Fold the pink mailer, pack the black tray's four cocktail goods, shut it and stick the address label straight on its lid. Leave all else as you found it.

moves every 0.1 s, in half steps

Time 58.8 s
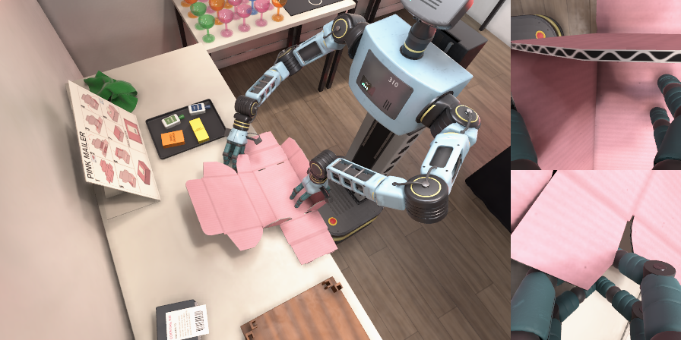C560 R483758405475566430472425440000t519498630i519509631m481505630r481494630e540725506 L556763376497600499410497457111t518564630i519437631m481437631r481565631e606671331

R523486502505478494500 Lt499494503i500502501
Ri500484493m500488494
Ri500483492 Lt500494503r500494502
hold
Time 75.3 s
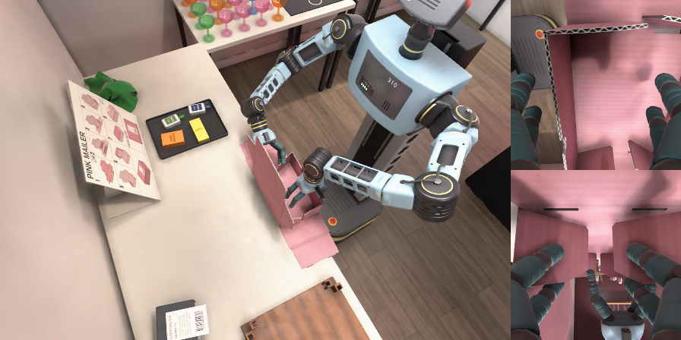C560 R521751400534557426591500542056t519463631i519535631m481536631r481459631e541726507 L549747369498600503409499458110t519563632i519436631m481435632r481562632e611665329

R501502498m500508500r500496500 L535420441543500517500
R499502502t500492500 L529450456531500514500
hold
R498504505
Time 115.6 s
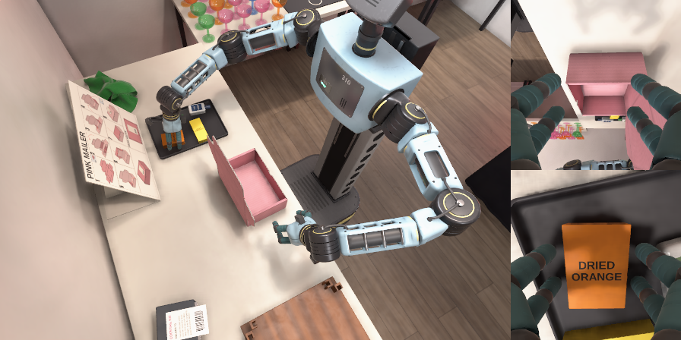C560 R423760434485599496473500596071t518456631i519544631m481544631r481456631e484697493 L532729335475582551410500456063t519540631i519460631m481460631r481541632e620670323

hold
R502500501t500505500i500495500m500495500r500505500
R502502501
Rt500505500i500495500m500495500
R501502503t500505500i500495500m500495500r500505500
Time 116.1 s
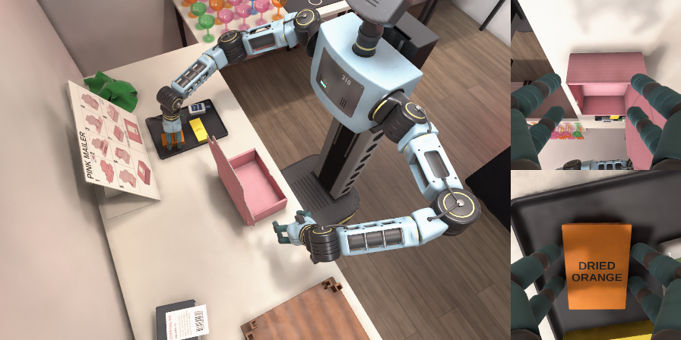C560 R423760434485599496473500596063t518461631i519540631m481540631r481460631e484697493 L532729335475582551410500456063t519540631i519460631m481460631r481541632e620670323

R501502503t500505500i500495500m500495500r500505500
R501500503t500505500i500495500m500495500r500505500
R502482501t500505500i500495500m500495500r500505500
R502460501t500501500i500499500m500499500r500501500
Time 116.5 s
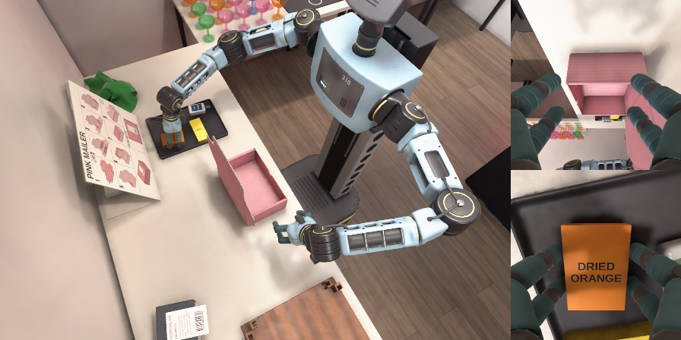C560 R423760434485599496473500596055t518465631i519536631m481536631r481464631e484697493 L532729335475582551410500456063t519540631i519460631m481460631r481541632e620670323

R504428502t500504499i500493499m500493499r500507499
R513404501t500509498i500486498m500486498r500513498
R542398499498496499500t500512498i500481497m500481497r500518497
R575402495498492499500m500482497
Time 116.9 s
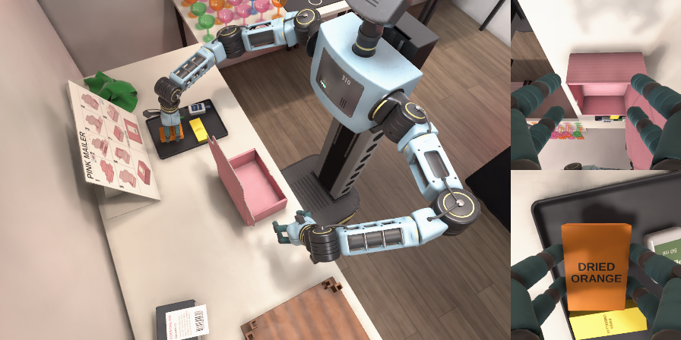C560 R424750434484599496473500596053t518466631i519535631m481535631r481466631e483692496 L532729335475582551410500456063t519540631i519460631m481460631r481541632e620670323

R612420492501488498500
R637436490501486498500i500483497
R653454488501484498500
R660466487501484498500
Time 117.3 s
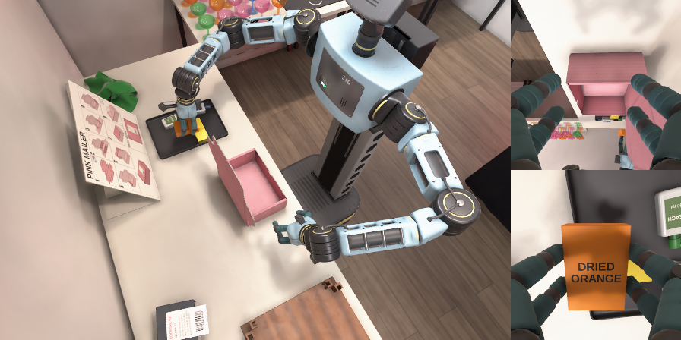C560 R444736432484599494466500594052t518466631i519534631m481534631r481466631e483690505 L532729335475582552410500456063t519540631i519460631m481460631r481541632e620670323

R662480486501484498500
R664490482502484496500
R660498472502486496500
R653502458502486496500
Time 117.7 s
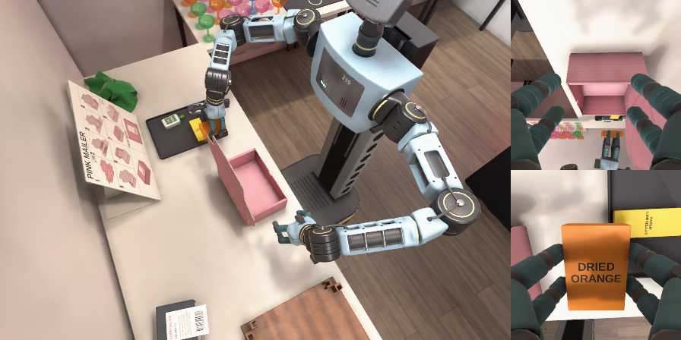C560 R469734429485599493458500591052t518466631i519534631m481534631r481466631e484692508 L532729335475582552410500456063t519540631i519460631m481460631r481541632e620670323

R637506435
R618506411499492497500
R596506390
R579506375498496499500
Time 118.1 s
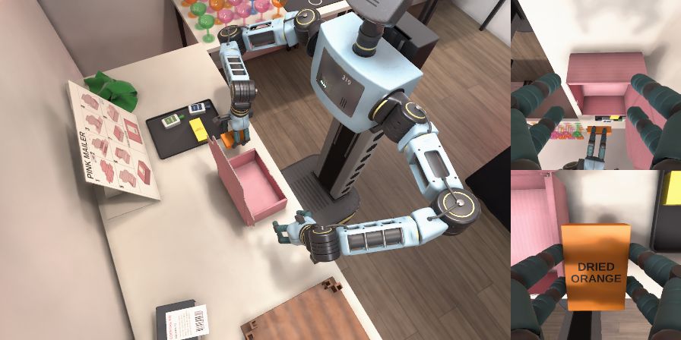C560 R488735416486599493454500589052t518466631i519534631m481534631r481466631e483695494 L532729335475582551410500456063t519540631i519460631m481460631r481541632e620670323

R570506371
R565506367
R563506366498498499500e541502363
R561506365e552500366
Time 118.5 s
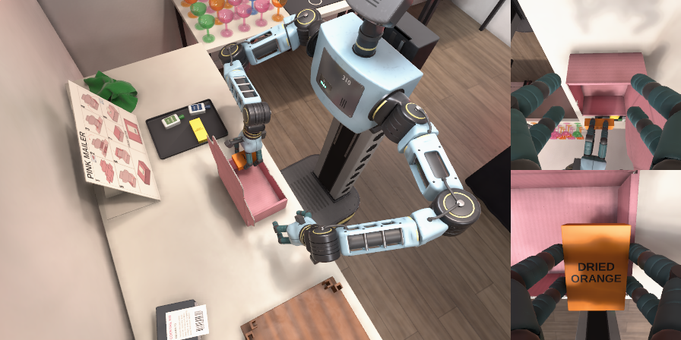C560 R497736398486599493453499588052t518466631i519534631m481534631r481466631e487696472 L532729334475582551410500456063t519540631i519460631m481460631r481541632e620670323

R561506367
R559504375497498501500
R543502410
R525500450
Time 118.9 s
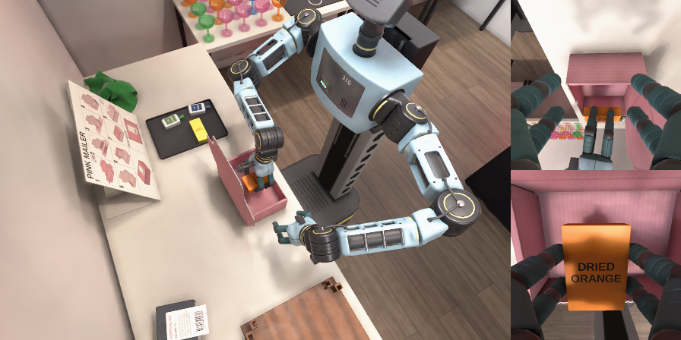C560 R507737375486599494452499588052t518466631i519534631m481534631r481466631e496694452 L532729334475582551410500456063t519540631i519460631m481460631r481541632e620670323

hold
hold
hold
hold
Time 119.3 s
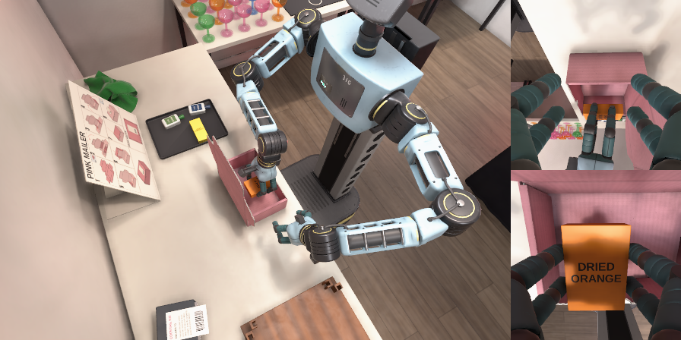C560 R508737373486599492452500588052t518466631i519534631m481534631r481466631e498694451 L532729335475582551410500456063t519540631i519460631m481460631r481541632e620670323

R498534499
R496566498
R494588499
R495588502
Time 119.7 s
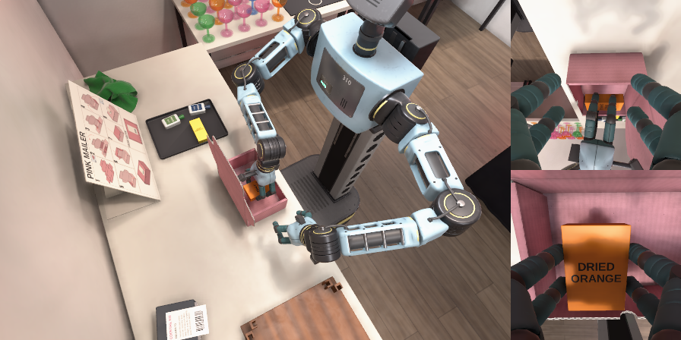C560 R508745372486599493452500588052t518466631i519534631m481534631r481466631e499697451 L532729334474582551410500455063t519540631i519460631m481460631r481541632e620670323

R497576503
R499564502
R499554502
R501548503
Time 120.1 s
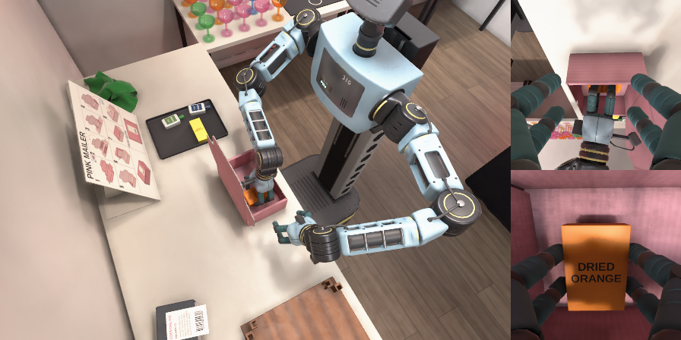C560 R507756372486599493452500588052t518466631i519534631m481534631r481466631e500701451 L532729335475582551410500456063t519540631i519460631m481460631r481541632e620670323

R501534503
hold
R501506503
hold
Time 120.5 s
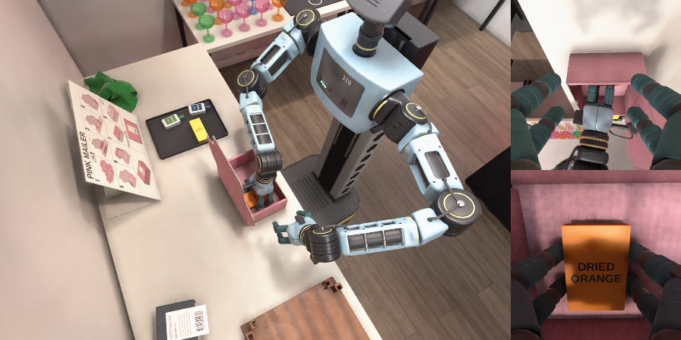C560 R507761372486599492452500588052t518466631i519534631m481534631r481466631e501702451 L532729334475582551410500456063t519540631i519460631m481460631r481541632e620670323

hold
R501498503t500505500i500491499m500491499r500508499
R501490503t500501500i500501500m500501500r500501500
R504458506t500498500i500502500m500502500r500498500
R506420507t500497500i500503500m500503500r500497500
R508390510e484466497
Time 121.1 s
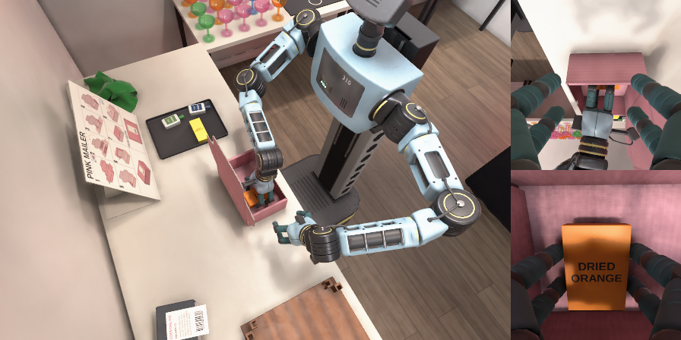C560 R508758372486599492452500588056t518465631i519537631m481537631r481464631e500701452 L532729334475582552410500456063t519540631i519460631m481460631r481541632e620670323

R508380517
R494390546500504500500
R474408581500510500500
R453440617501514498500e434476597
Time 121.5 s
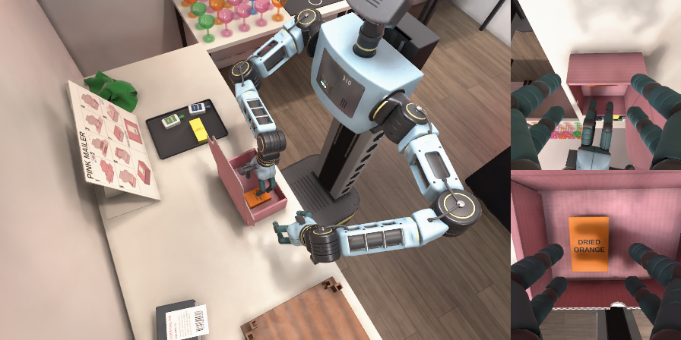C560 R507739377486599492454501589059t518463631i519538631m481538631r481463631e495696455 L532729334474582552410500456063t519540631i519460631m481460631r481541632e620670323

R437468643503518499500e433482623
R430486657503520499500
R429494661503520499500
R428498663503522499500
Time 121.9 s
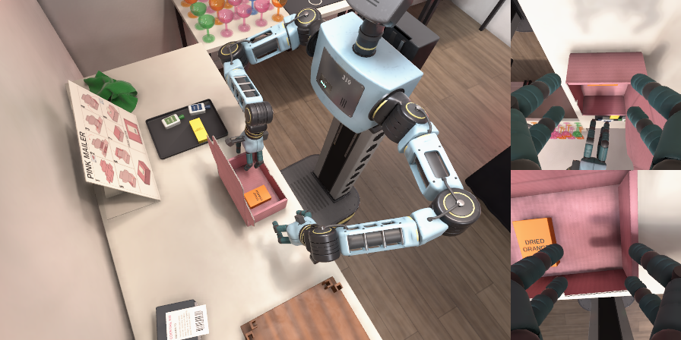C560 R497734400485599493462501593059t518463631i519538631m481538631r481463631e485694477 L532729335474582552410500456063t519540631i519460631m481460631r481541632e620670323

R425498659503526499500
R414500654503544499500
R402500642503564499500
R385502621503594499500
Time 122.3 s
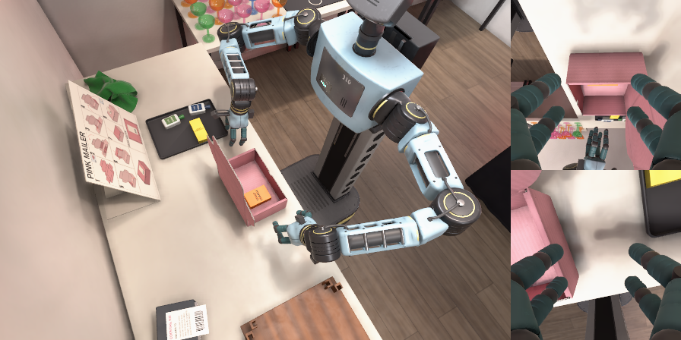C560 R484734424485599496482502598059t518463631i519538631m481538631r481463631e483692501 L532729335474582552410500455063t519540631i519460631m481460631r481541632e620670323

R374506603503616499500
R366510586503632499500
R362516580503640499500
R362522576502642501500
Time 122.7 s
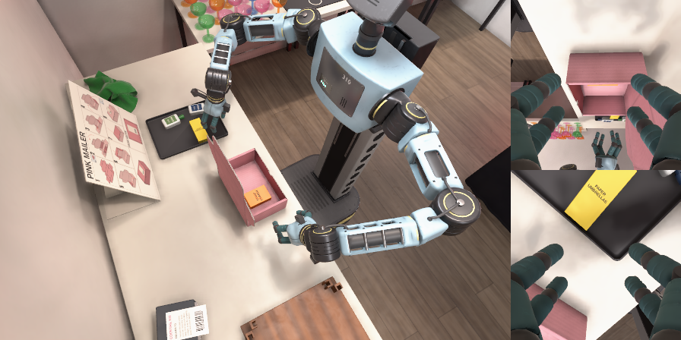C560 R464735438487599506546500589059t518463631i519538631m481538631r481463631e485691510 L532729335474582551410500455063t519540631i519460631m481460631r481541632e620670323

R370526573502636501500
R404520555501600503500
R447512533501558503500
R480504515
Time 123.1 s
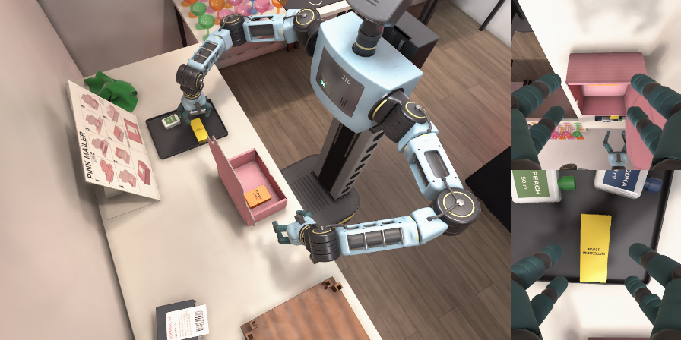C560 R448738447493599513587500550059t518463631i519538631m481538631r481463631e485692509 L532729335475582551410500455063t519540631i519460631m481460631r481541632e620670323

hold
hold
hold
R504536495
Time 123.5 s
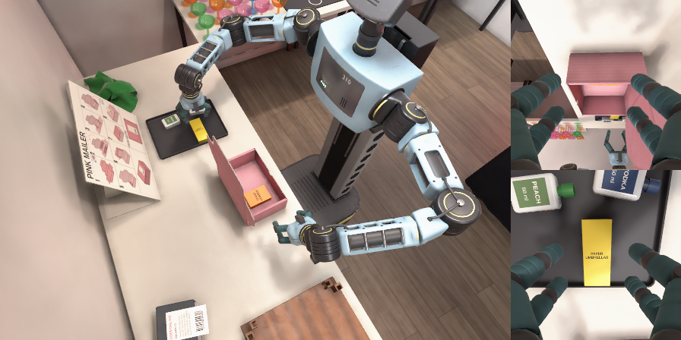C560 R446739448493599514590500544059t518463631i519538631m481538631r481463631e485692509 L532729335474582551410500456063t519540631i519460631m481460631r481541632e620670323

R508570488
R511592485
R510594487500500500500
R508582493
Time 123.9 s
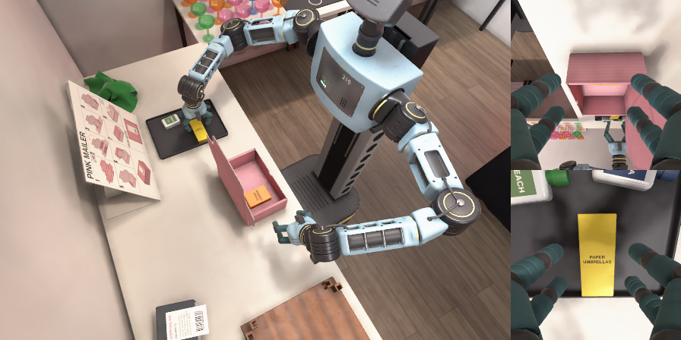C560 R447751446493599514590500544059t518463631i519538631m481538631r481463631e485696507 L532729335475582551410500456063t519540631i519460631m481460631r481541632e620670323

R504568495
R503544499
R502524501
hold
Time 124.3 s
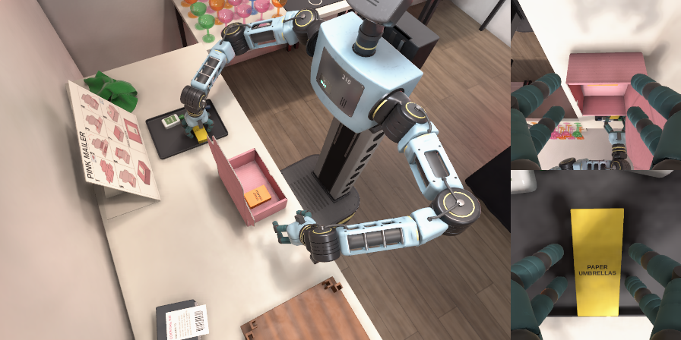C560 R448759445493599514590500544059t518463631i519538631m481538631r481463631e486699506 L532729335475582551410500456063t519540631i519460631m481460631r481541632e620670323

hold
hold
hold
Rt500505500i500495500m500495500r500505500
R501500503
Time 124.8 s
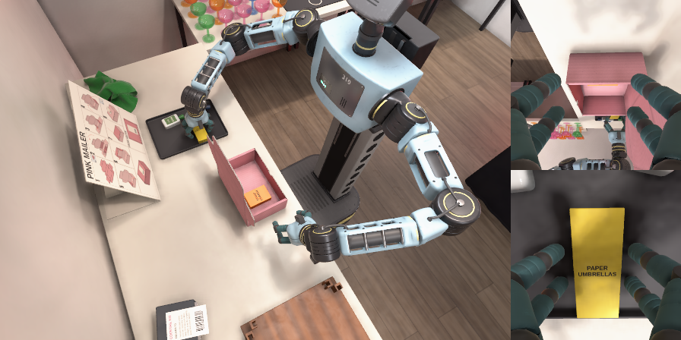C560 R448760445493599514590500544055t518465631i519536631m481536631r481464631e486699506 L532729335475582551410500456063t519540631i519460631m481460631r481541632e620670323

R501502503t500505500i500495500m500495500r500505500
Rt500505500i500495500m500495500r500505500
R502504501t500505500i500495500m500495500r500505500
R502500501t500505500i500495500m500495500r500505500
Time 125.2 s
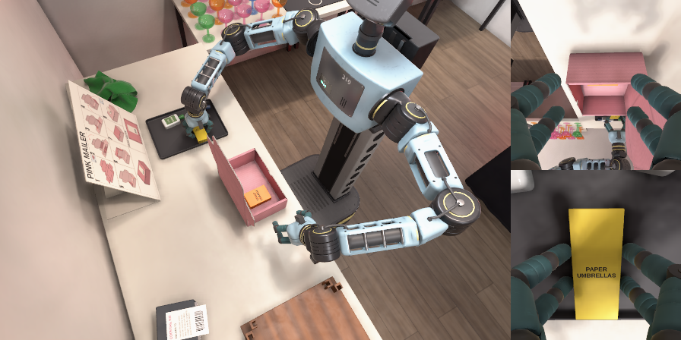C560 R448760445493599514590500544044t518471631i519531631m481530631r481470631e486699506 L532729335475582551410500456063t519540631i519460631m481460631r481541632e620670323

R502480501t500505500i500495500m500495500r500505500
R502456501t500499500i500499500m500499500r500505500
R504422500500496500500t500503499i500494499m500494499r500506499
R512398499500488500500t500508498i500487497m500487497r500512497
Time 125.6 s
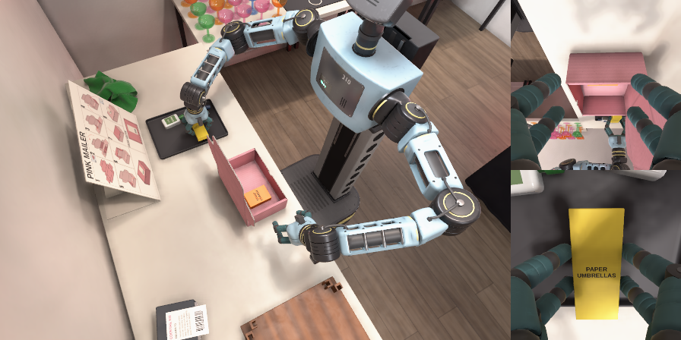C560 R448753445493599514589500545042t518472631i519530631m481530631r481472631e486698507 L532729335475582551410500456063t519540631i519460631m481460631r481541632e620670323

R537392486500458500500t500512497i500482495m500481495r500517495
R564400474500422500500
R590418462500392500500
R604436455503372499500
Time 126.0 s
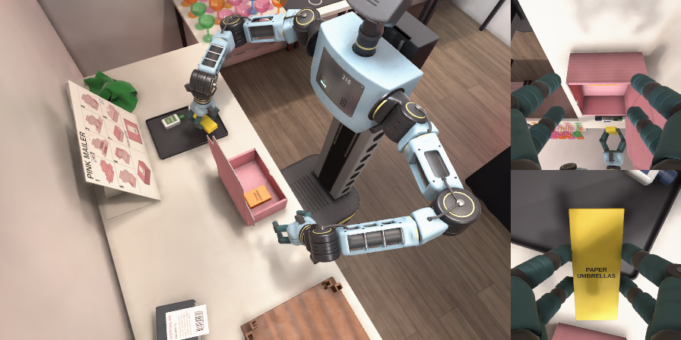C560 R455739442488599510570501571039t518473631i519528631m481528631r481473631e485692509 L532729335475582552410500456063t519540631i519460631m481460631r481541632e620670323

R615458449503364499500
R622474446501362498500
R626490432501368498500
R623500418501378498500
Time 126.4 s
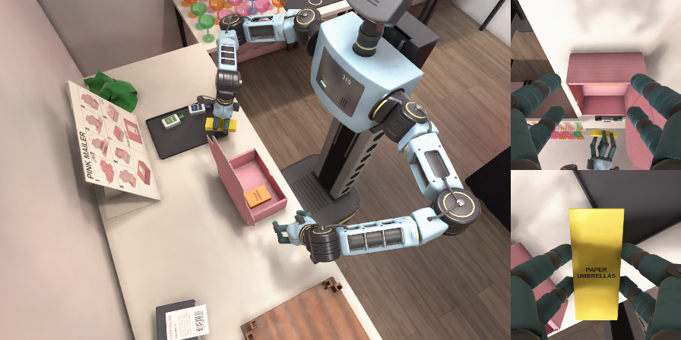C560 R473734433484599501505500600039t518473631i519528631m481528631r481473631e484691508 L532729335475582551410500456063t519540631i519460631m481460631r481541632e620670323

R611508397499404497500
R593510378499432497500
R577512366498458499500
R567510357498472499500
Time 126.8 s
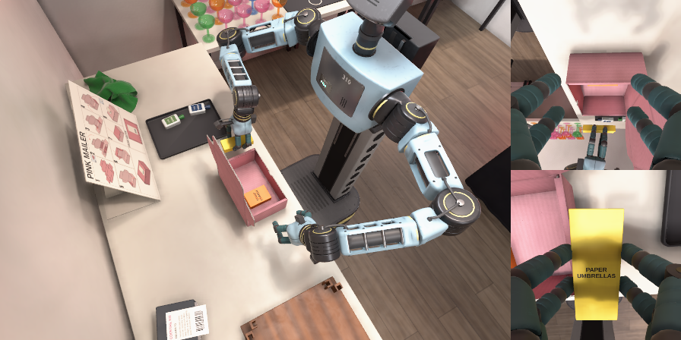C560 R490735412486599494460499592039t518473631i519528631m481528631r481473631e483693492 L532729335475582551410500456063t519540631i519460631m481460631r481541632e620670323

R564510355498480499500
R559510362498484499500
R543508401
R526504444
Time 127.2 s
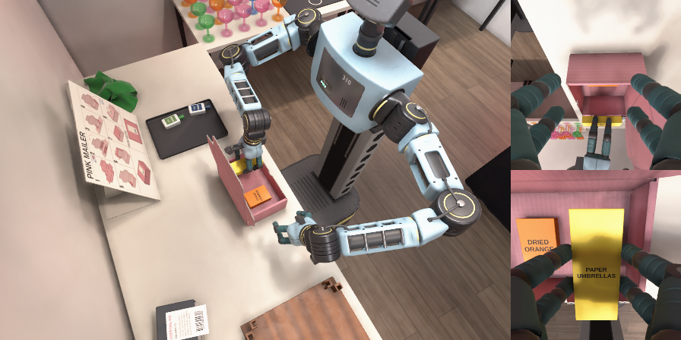C560 R498737392487599494452499588039t518473631i519528631m481528631r481473631e487694470 L532729334475582551410500456063t519540631i519460631m481460631r481541632e620670323

R511500481497498501500
hold
hold
hold
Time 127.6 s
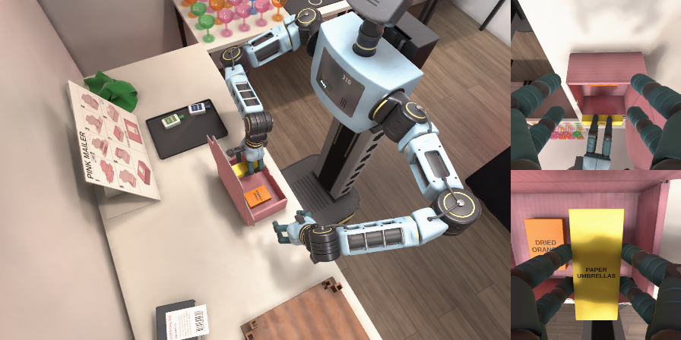C560 R499737390486599493452500588039t518473631i519528631m481528631r481473631e488693468 L532729335475582551410500456063t519540631i519460631m481460631r481541632e620670323

R498534499
R496568498
R494590499
R494588499
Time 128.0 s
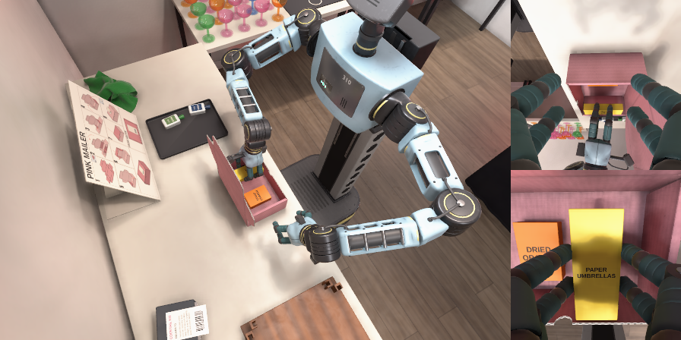C560 R498745390487599493452500588039t518473631i519528631m481528631r481473631e488696468 L532729334474582551410500455063t519540631i519460631m481460631r481541632e620670323

R497576501
R499564502
R501554503
R501548503
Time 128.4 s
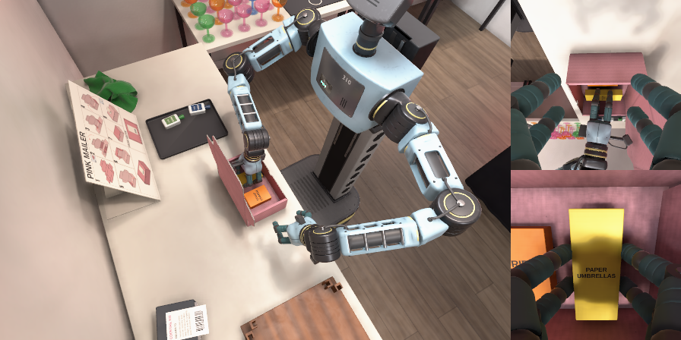C560 R498757389486599493452500588039t518473631i519528631m481528631r481473631e490701469 L532729334474582551410500456063t519540631i519460631m481460631r481541632e620670323

R500534504
hold
hold
hold
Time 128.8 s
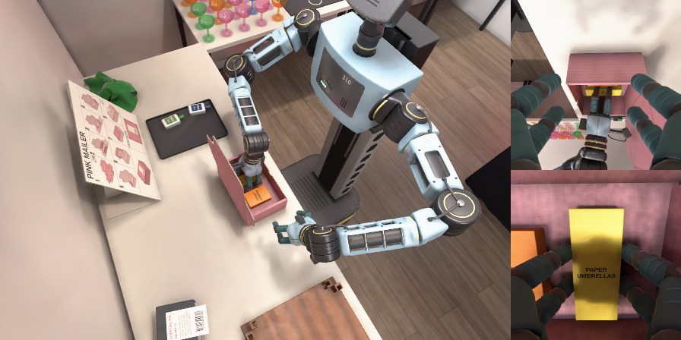C560 R498761390486599493452500588039t518473631i519528631m481528631r481473631e491702469 L532729334475582551410500456063t519540631i519460631m481460631r481541632e620670323

hold
Rt500508498i500488497m500487497r500512497
R501490503t500503499i500496499m500496499r500504499
R505458504t500499500i500501500m500501500r500499500
R508422506t500497500i500503500m500503500r500497500
R509394509t500495500i500505500m500505500r500495500
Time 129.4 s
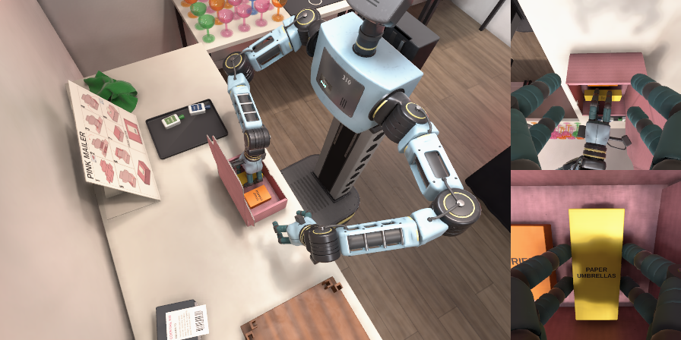C560 R498754390486599492452500588044t518471631i519531631m481531631r481470631e490701469 L532729334475582552410500456063t519540631i519460631m481460631r481541632e620670323

R507382514t500492500i500508500m500508500r500491500
R494390541i500505500m500506500r500493500
R479406574500502500500m500503500r500496500e471472559
R462438612e470486600
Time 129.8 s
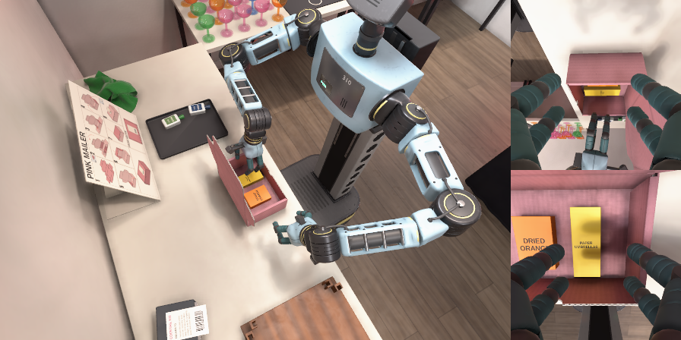C560 R497737396486599492452501588056t518464631i519536631m481536631r481464631e486694473 L532729334474582552410500456063t519540631i519460631m481460631r481541632e620670323

R446464638500504500500
R435484653503506499500
R429494656503506499500
R420498652503508499500
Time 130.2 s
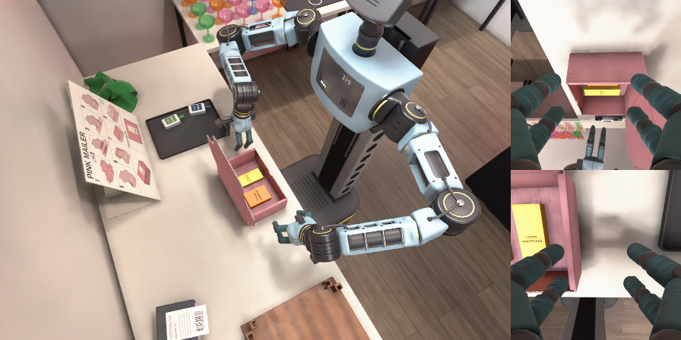C560 R487734419486599492454501589057t518463631i519536631m481536631r481464631e483693495 L532729335474582552410500456063t519540631i519460631m481460631r481541632e620670323

R411500646503510499500
R399500639502512501500
R391502633502514501500
R385504628502514501500
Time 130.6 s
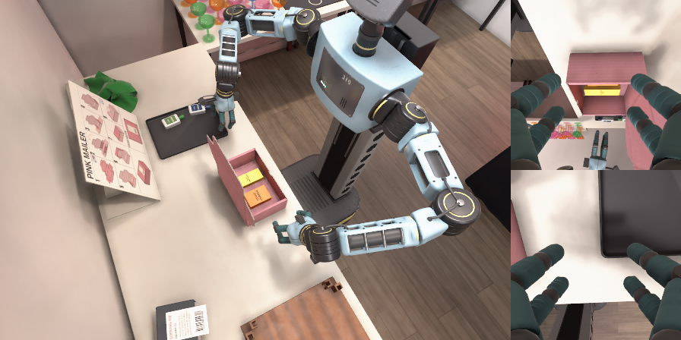C560 R473734438486599493459501591057t518463631i519536631m481536631r481464631e487689518 L532729335474582552410500456063t519540631i519460631m481460631r481541632e620670323

R384508625502516501500
R382512624502516501500
R383516622502516501500
R383518622502516501500
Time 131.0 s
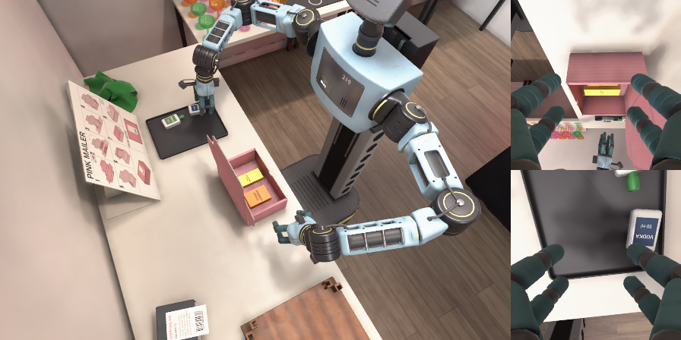C560 R455736457486599494467501594057t518463631i519536631m481536631r481464631e493685531 L532729335474582551410500455063t519540631i519460631m481460631r481541632e620670323

R388518616501514503500
R419514586
R455508550501506503500
hold
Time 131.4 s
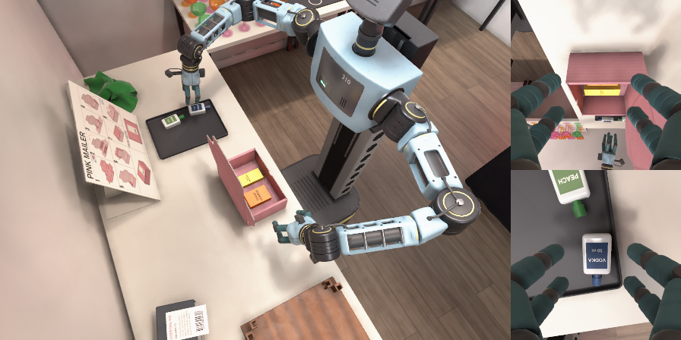C560 R440739473485599495473500596057t518463631i519536631m481536631r481464631e496683535 L532729335475582551410500455063t519540631i519460631m481460631r481541632e620670323

hold
hold
hold
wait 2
R503500499
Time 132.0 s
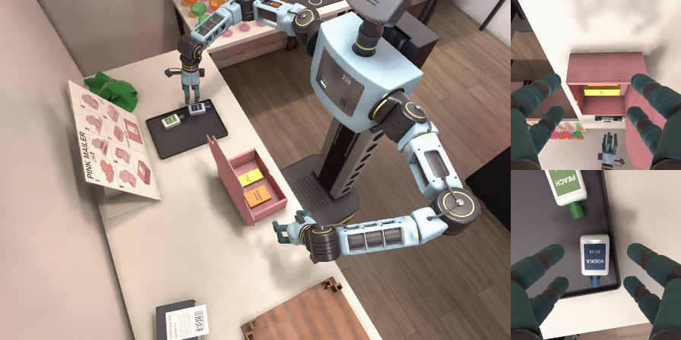C560 R440739473485599496474500596057t518463631i519536631m481536631r481464631e496683535 L532729335475582551410500456063t519540631i519460631m481460631r481541632e620670323

hold
hold
R503498499
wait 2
R510530502
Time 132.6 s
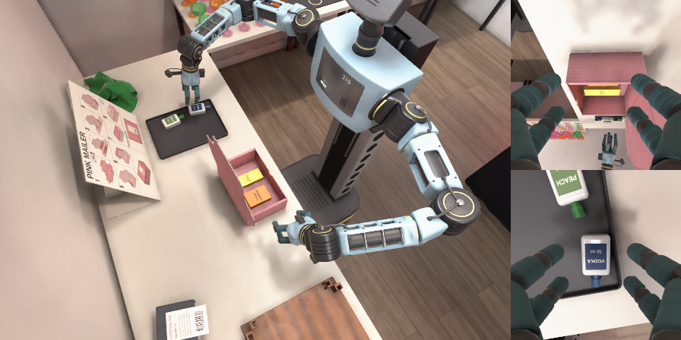C560 R440739473485599496473500596057t518463631i519536631m481536631r481464631e496683535 L532729335475582551410500456063t519540631i519460631m481460631r481541632e620670323

R518560504500502500500
R524582504
R524586504498504499500
R519576502
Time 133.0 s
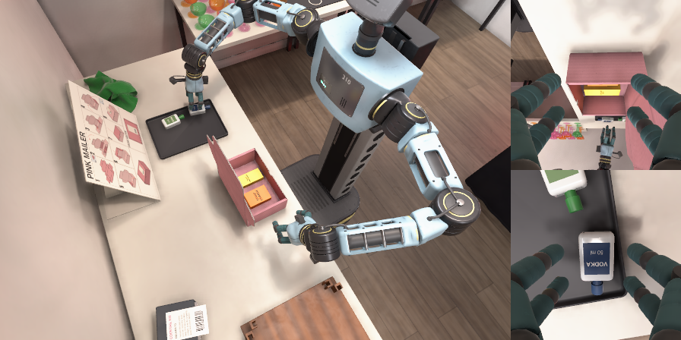C560 R442749473485599496474500597057t518463631i519536631m481536631r481464631e497685536 L532729335475582551410500456063t519540631i519460631m481460631r481541632e620670323

R515566500
R511544494
R510526487
R513512482
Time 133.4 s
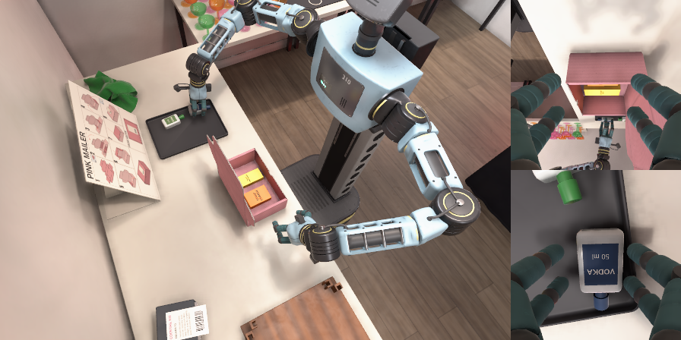C560 R444758472485599496475501597057t518463631i519536631m481536631r481464631e497687535 L532729335475582551410500455063t519540631i519460631m481460631r481541632e620670323

R511506481
R509506484
R506508492
hold
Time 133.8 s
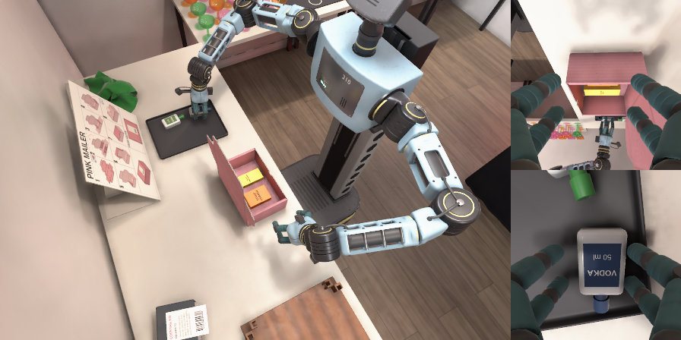C560 R446759470485599496475500597057t518463631i519537631m481536631r481464631e496689534 L532729335475582551410500456063t519540631i519460631m481460631r481541632e620670323

hold
hold
hold
R502500501t500505500i500495500m500495500r500505500
hold
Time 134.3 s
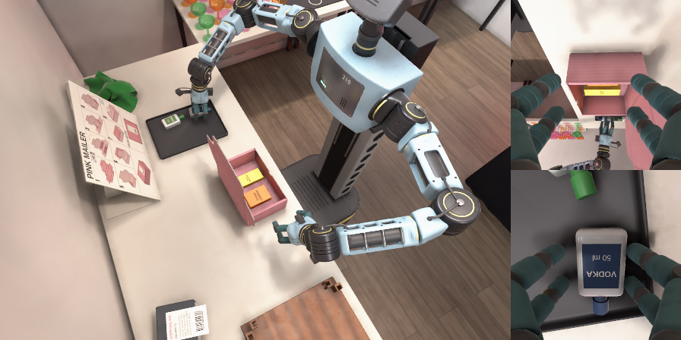C560 R446760470485599496475501597055t518464631i519536631m481536631r481464631e496689534 L532729335475582551410500456063t519540631i519460631m481460631r481541632e620670323

R502502501t500505500i500495500m500495500r500505500
R502504501t500505500i500495500m500495500r500505500
Rt500505500i500495500m500495500r500505500
R502500501i500495500m500495500r500505500
